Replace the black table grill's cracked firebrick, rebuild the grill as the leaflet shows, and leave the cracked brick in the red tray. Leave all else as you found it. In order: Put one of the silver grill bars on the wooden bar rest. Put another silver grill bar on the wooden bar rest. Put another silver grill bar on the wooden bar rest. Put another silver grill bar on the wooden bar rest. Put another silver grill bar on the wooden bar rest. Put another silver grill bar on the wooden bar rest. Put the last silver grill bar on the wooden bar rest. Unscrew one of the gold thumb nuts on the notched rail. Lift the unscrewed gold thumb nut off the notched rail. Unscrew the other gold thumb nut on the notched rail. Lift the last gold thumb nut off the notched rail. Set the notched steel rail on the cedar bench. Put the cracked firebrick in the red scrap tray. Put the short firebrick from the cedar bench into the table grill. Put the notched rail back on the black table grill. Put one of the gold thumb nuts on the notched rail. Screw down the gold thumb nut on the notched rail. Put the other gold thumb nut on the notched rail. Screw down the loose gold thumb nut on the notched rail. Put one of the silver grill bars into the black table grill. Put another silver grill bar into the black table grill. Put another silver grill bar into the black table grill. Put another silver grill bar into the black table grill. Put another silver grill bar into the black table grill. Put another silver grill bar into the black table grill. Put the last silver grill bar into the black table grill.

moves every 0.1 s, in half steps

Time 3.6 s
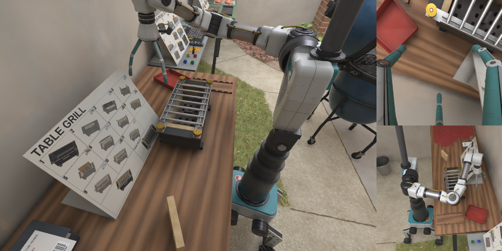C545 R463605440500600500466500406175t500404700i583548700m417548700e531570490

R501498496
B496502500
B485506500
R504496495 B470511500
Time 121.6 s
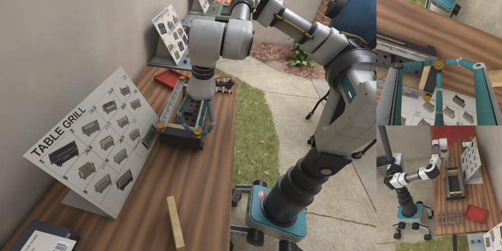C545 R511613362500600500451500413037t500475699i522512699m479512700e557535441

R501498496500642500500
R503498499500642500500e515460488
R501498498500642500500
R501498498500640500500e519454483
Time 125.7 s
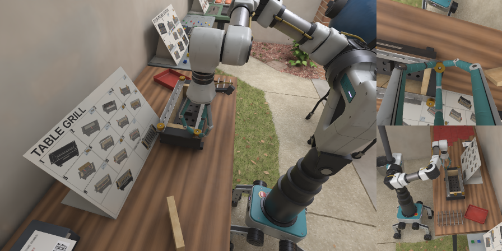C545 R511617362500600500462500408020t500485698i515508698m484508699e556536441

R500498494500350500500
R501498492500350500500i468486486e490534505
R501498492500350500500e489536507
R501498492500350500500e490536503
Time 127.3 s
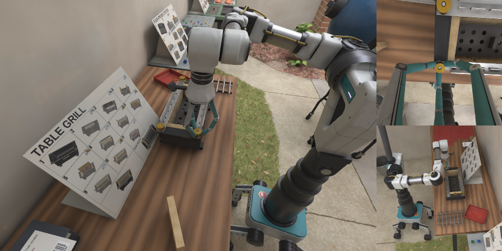C545 R510617361500600500562500578020t500485698i514509698m484508699e552554443

hold
R505498498500500500500t500512496i483493494m520491493
R505498498500498500500t500501500i500500501m500500501
R505494498t500499500i501500500m499501500
R505492498t500499500i501501500m499501500
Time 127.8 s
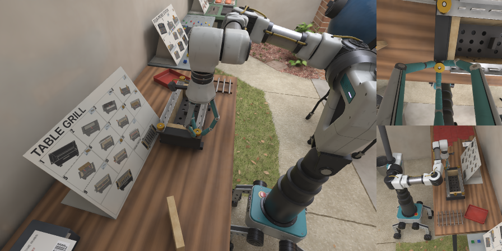C545 R511616362500600500562500579024t500482699i516509699m482508700e552554443

R503486497500504500500t500499499i501501499m499501499
R503480497500518500500t500499499i502502499m498501499
R501478496500556500500t500495500i504503500m496503500
R501482496500596500500t500494501i504502501e504472495
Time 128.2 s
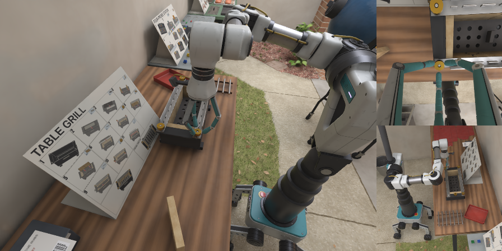C545 R511614362500600499570501571029t500480698i519511698m480510699e552553443

R501488496500624500500m498502500e506466496
R501492496500636500500e507468498
R501496496501640498500m500501500e506470496
R501498498500642500500
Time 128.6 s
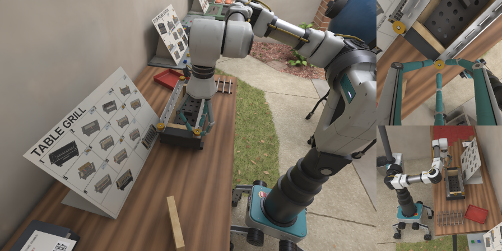C545 R511612361500600500600500504036t500476699i521512699m478512699e553547443

R501498496500642500500
R501498498500642500500e509470499
R503498497500640500500
R503498499500640500500e511464498
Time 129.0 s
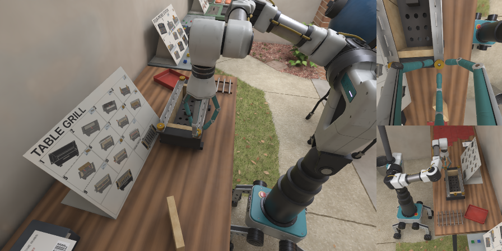C545 R511612362500600500570500429036t500476699i521512699m478512700e555541442

R501500496500640500500
R501498498500642500500e513462494
R501496498500642500500
R501496496500642500500e513462492
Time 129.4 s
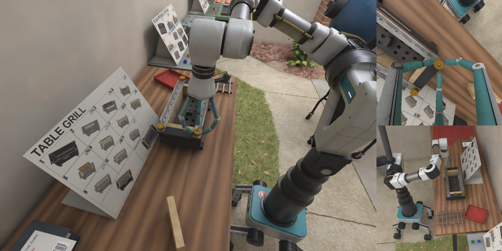C545 R511612361500600500495500400036t500476699i521512699m478512700e557535441

R501498498500642500500
R501498498498640499500e515456486
R501498498500640500500
R503498497500640500500
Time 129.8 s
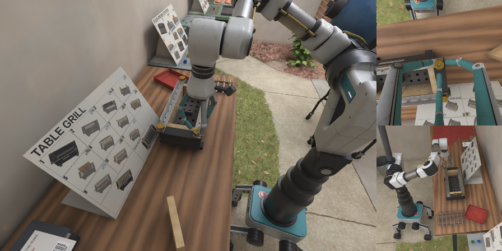C545 R511612362500600500417500444036t500476699i521512699m478512700e559528439

R501498496500642500500e517456481
R501498496500642500500
R501498498500642500500e522450474
R503498499500640500500
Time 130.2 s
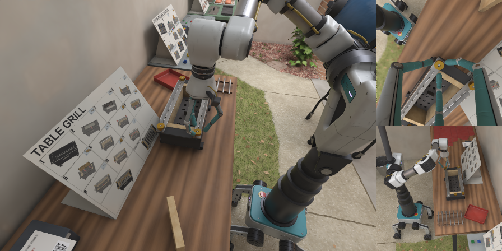C545 R511612361500600500403500523036t500476699i521512699m478512700e562520435

R501498498500640500500
R501498496500640500500e525452464
R501498496500642500500
R501498498500642500500e530448451
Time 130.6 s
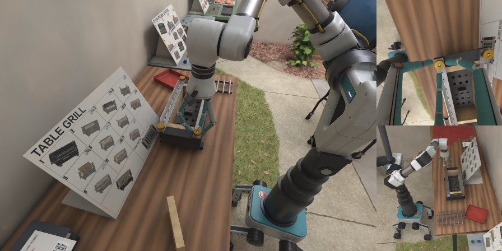C545 R511613361500600500442501582036t500476699i521512699m478512700e567511429

R501504496500640500500
R501512498500634500500
R501518496502602501500
R501520498502566501500
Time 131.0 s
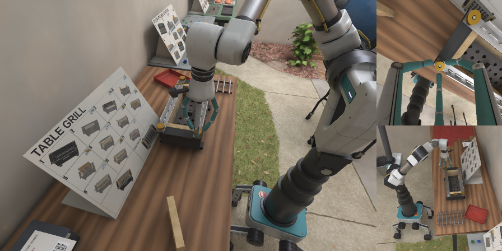C545 R511615361500600500520500598036t500476699i521512699m478512700e571504420

R501514498
R503508499500512500500
hold
hold
hold
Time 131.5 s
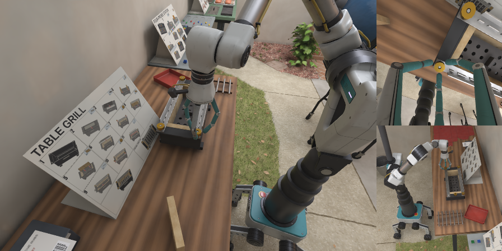C545 R511616361500600500529500596036t500476699i521512699m478512700e571504419

R501498498500498500500t500504500i496498500m504497500
R501498498500496500500
R501498496500492500500t500504500i496498500m505497500
R501498496500488500500t500504500i496498500m505498500e498502499
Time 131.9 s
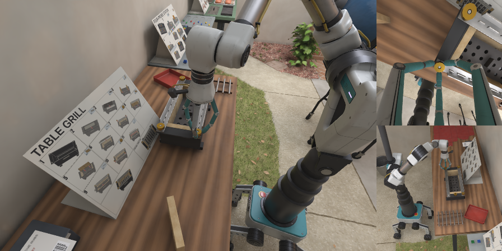C545 R511616361500600499526500597026t500480699i517510699m483510700e571504419

R501500496500482500500t500504500i496498500m505498500
R501500496500468500500t500504501i501500500m500500499
R501500496500430500500t500501500i498498499m503499499
R501500498500392500500t500509496i485490494m516491494e474540548
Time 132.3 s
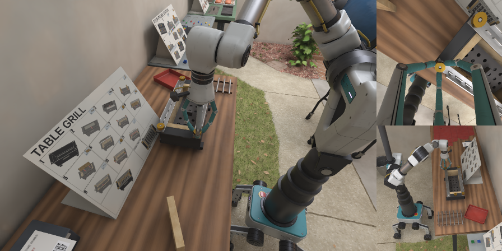C545 R511617361501600500500500600024t500483700i517511700m484509699e570506421

R500498500499366502500t500518493i472482488m528485489
R501498498499356502500t500517493i475484489m527487489
R501496498499352502500i476486490e470556549
R501496498500352500500t500520492i473484488m530487487
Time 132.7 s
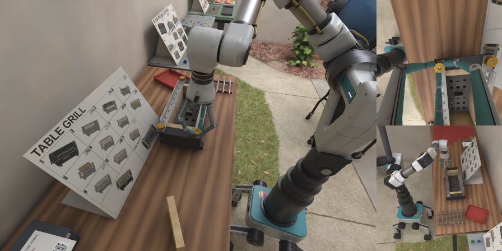C545 R511617361500600499425500567020t500484698i515509699m484507699e565514430

R501496498500352500500t500522492i470482486m533485485e475554536
R501496498500352500500t500525490i467481484m537483483
R501496498500350500500e479552531
R501496498499350502500
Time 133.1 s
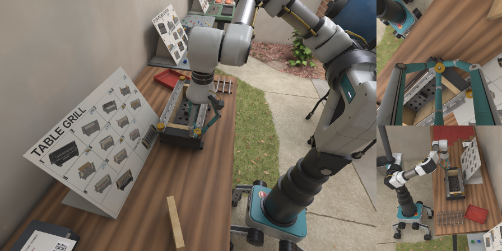C545 R511617362500600500401500486020t500485698i514508699m484507699e561523436

R499496496500350500500m537484483e481550523
R499496496500352500500
R499496496500352500500e482548515
R499496496500352500500
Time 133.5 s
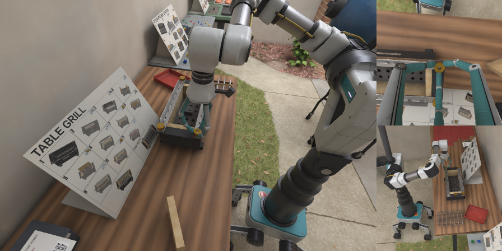C545 R511616362500600500438500421020t500484698i514508699m485507699e558532440

R499496496500350500500e488542515
R500496494500350500500
R500496494500350500500e490536509
R502496494500350500500
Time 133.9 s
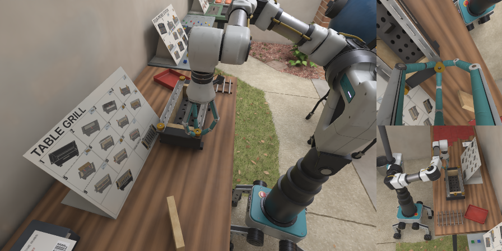C545 R511616362500600499532499405020t500485698i515508699m485508699e556539442

R502496494500350500500
R503496492500350500500i466483484e489540507
R503498492500352500500e492530504
R503496492500352500500
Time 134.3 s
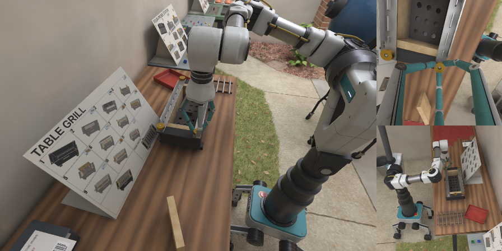C545 R511616362500600499588499453020t500485698i515508699m485508699e554545443

R505496493501350503500
R505496493499350502500
R504496495500350500500t500524491i465483483e493532502
R504496495500358500500
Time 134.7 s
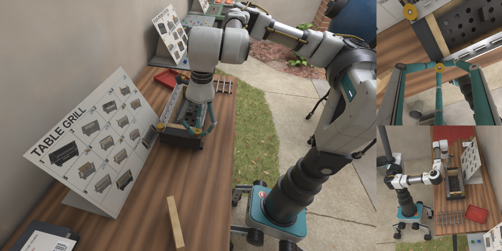C545 R511616362500600499593500538020t500485698i515508699m485508699e553551443

R504496495502398501500
hold
R503498497500480500500
Rt500521492i468485486m533485485
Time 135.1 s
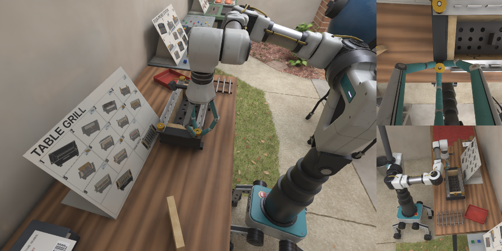C545 R511616361500600500567500574020t500485698i515509699m485508699e552553443

Rt500524491i465483483m537483483
hold
Rt500512496i482491493m519491493
R503496497500498500500t500499500i500500501m500500501
R503496497500496500500i501500500m499501500
R503494497t500499500i501501500m499501500
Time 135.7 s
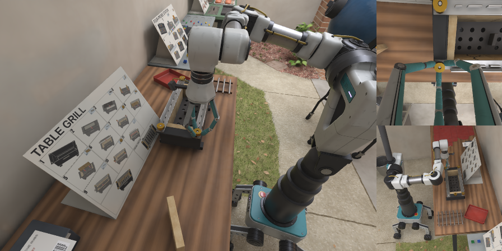C545 R511616361500600500566500575024t500483698i517510700m483508700e552553443

R503488497500502500500t500499499i501501499m499501499e502490501
R503482497500508500500t500498500m498501500
R501478498502536501500t500494501i504502500m496503500
R501480498502576501500i504502500m496503500
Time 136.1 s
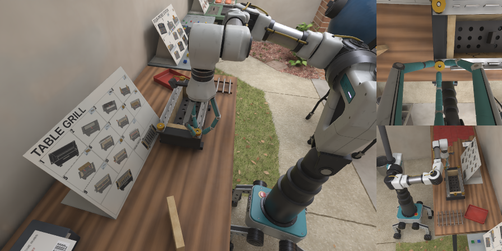C545 R511614361500600500570500571030t500479698i519511699m481510700e552551443

R501484498500612500500i503502500e508468501
R501490498500632500500
R501494498500640500500
R501498496500642500500e509472499
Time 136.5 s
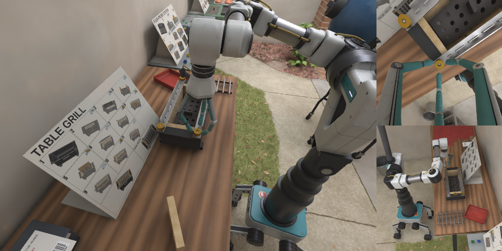C545 R511612361500600499600500509037t500476699i522513699m478512699e554546443

R501500498500642500500
R501498496500640500500e510462495
R503498497500640500500
R501496496500640500500
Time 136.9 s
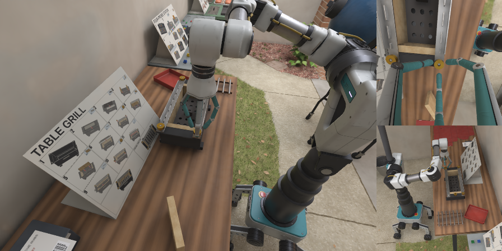C545 R511612361500600499574500433037t500476699i522513699m478512699e555540442

R501496498500642500500e509468493
R501498498501642498500e512460489
R501498496500642500500
R501498498500640500500
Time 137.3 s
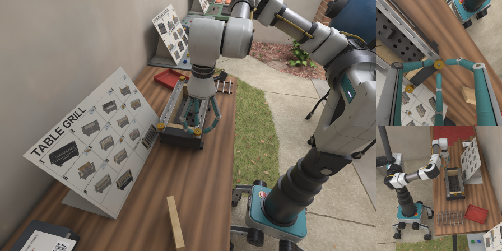C545 R511612361500600500510500401037t500476699i522513699m478512699e557533440

R503498499500640500500e515460488
R501498498500640500500
R501498496500642500500e517456483
R501498496500642500500
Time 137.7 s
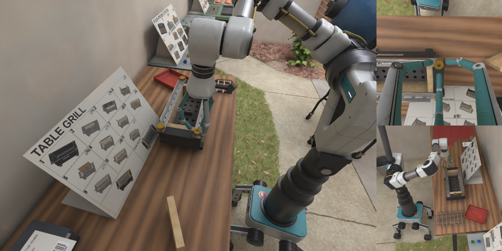C545 R511612361500600500434500425037t500476699i522513699m478512699e560526438

R501498496500642500500e519454477
R503498499500640500500
R503498499500640500500e523450470
R501498498500640500500
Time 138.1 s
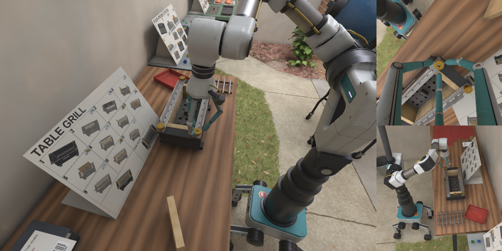C545 R511612361500600500400500508037t500476699i522513699m478512699e563518434

R501498498500642500500e526450463
R501498496500642500500
R501496496500642500500e529450453
R501498496500640500500
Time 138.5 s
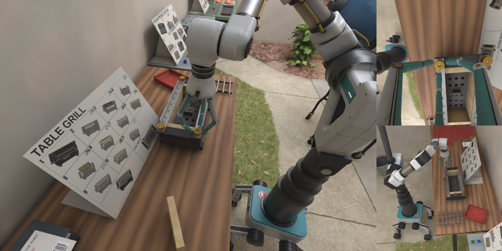C545 R511612361500600500439501579037t500476699i522513699m478512699e568509427

R501500498500640500500e531452443
R501508498500640500500
R501514498502620501500
R501520498502584501500
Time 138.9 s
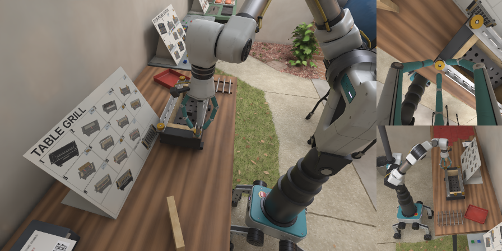C545 R511613361500600499514501599037t500476699i522513699m478512699e573502417

R501518498502546501500
R501512498500520500500
hold
hold
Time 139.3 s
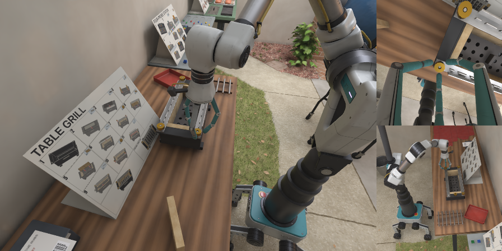C545 R511616361500600500534500594037t500476699i522513699m478512699e573501414

hold
hold
R503498497500498500500t500504500i496498500m504498500
R503498497500496500500
R501498496500492500500t500504500i496498500m504498500
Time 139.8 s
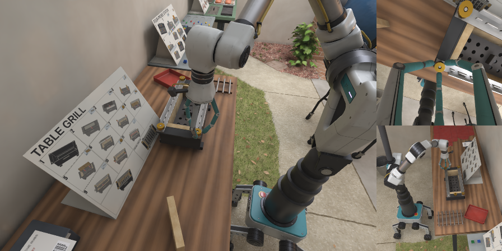C545 R511616361500600499533500594029t500479699i518511699m482510699e573501414

R501498498500488500500t500504500i496498500m504498500
R501498498500482500500t500504500i496498500m504498500
R501498498499468502500t500504500i500499500m504498500e494508511
R501498496501430503500t500500501i499499499m502499499
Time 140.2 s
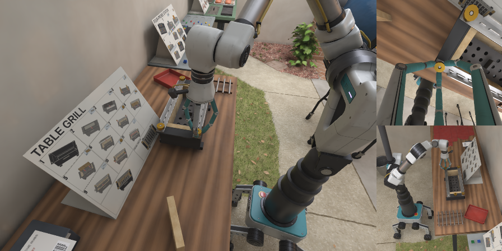C545 R511616361500600499520501598024t500483700i517511700m483509700e573502416

R501498496502392501500t500509497i487491495m514493495
R501498498500366500500t500517493i476485490m525488490e465548562
R501498498500356500500t500515494i478486491m522489491
R501498498500352500500t500517494i477485490m525488490e468554559
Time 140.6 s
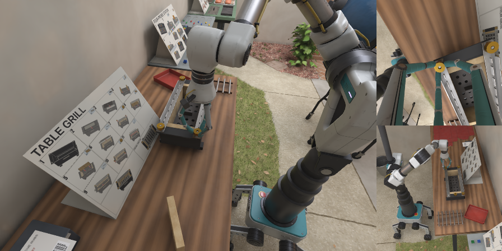C545 R511616361500600500446500584021t500485698i515511699m484506699e568508424

R499498497500352500500t500520493i474483489m529487488
R499498497500352500500t500522492i471480486m532487486e471558547
R499498497500352500500t500524490i468478484m536486484
R499498496500352500500t500525490i469478484e476554536
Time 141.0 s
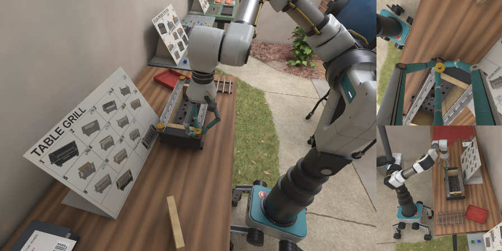C545 R511616362500600500401500513020t500485698i514511699m484505699e563517433

R499498496500352500500m536487484
R499496496500350500500e479552529
R500496494500350500500
R500496494500350500500e482548521
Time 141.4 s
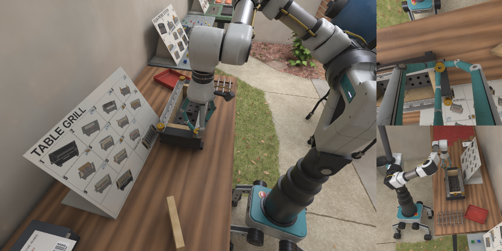C545 R511616362500600500419500441020t500485698i515510699m484505699e560526438

R500498494500352500500
R500498494500352500500i469477484m536488484e483546513
R503498492500352500500
R503496492500350500500e486542510
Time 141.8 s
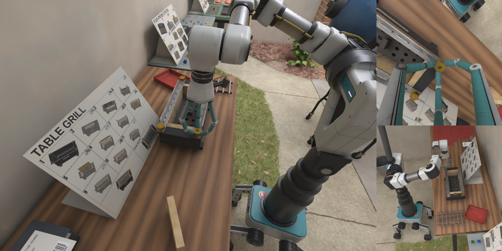C545 R510616362500600499504500400020t500485698i516509699m485506699e557534441

R505498493500350500500e488542511
R505498493500350500500t500524491i467479483e489536507
R504498495502350501500e489538507
R506498496502350501500
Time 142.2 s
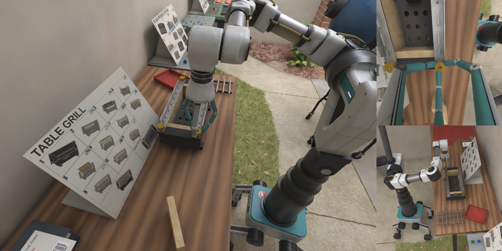C545 R510616361500600499579500439020t500485698i516509699m486506699e555541442

R506498496502350501500e490536503
R505498498500352500500
R505498498500352500500i466480483m534486484
R505498498500350500500e492534504
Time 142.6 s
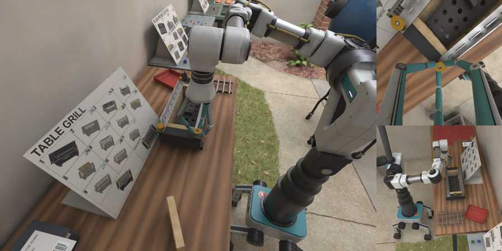C545 R511616361500600499598500521020t500485698i516509699m486506699e553547443

R503498499502358501500
R503498499502398501500
hold
hold
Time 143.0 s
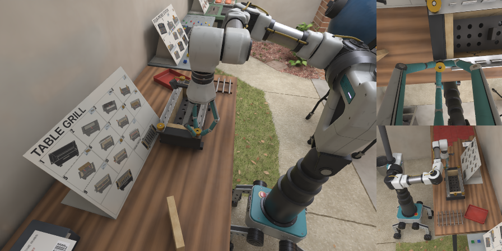C545 R511616361500600500573500568020t500485698i516510699m486506699e552551443

hold
hold
R500498500500500500500
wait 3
R503498499500500500500t500512496i482489493m518493493
R503496499500498500500t500499500i500500501m500500501
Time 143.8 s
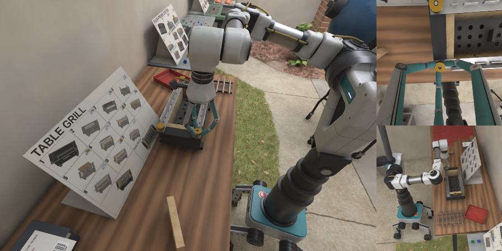C545 R511616361500600500571500570020t500485698i516510699m485506699e552551443

R503494499i501500500m499500500
R501492498t500499500i501501500m499501500
R501486498500506500500t500499499i501501499m499501499
R501480498500518500500t500498500i502501500
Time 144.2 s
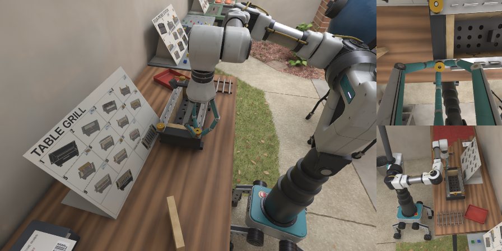C545 R511615361500600500571500571026t500482698i518511699m482508700e553551443

R503478497500560500500t500494501i504502500m496504500e505476498
R501482496500602500500i503501500e508464496
R501488496500634500500i502501500e510462497
R501494496500646500500m499502500e510464497
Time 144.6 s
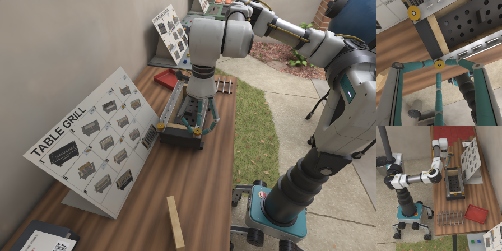C545 R511612361500600499596500529035t500476699i521512699m479511699e554546443

R501496498500650500500t500499500
R501498498500652500500e510468497
R501498498500652500500
R501498498500652500500e510462491
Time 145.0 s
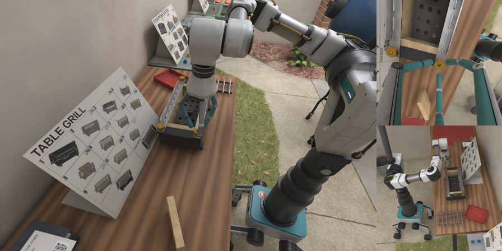C545 R511612361500600499589500454036t500475699i521512699m478512699e555540442

R501498496501652498500
R501496496500652500500e515454488
R501498496500652500500
R503498499500650500500e517452487
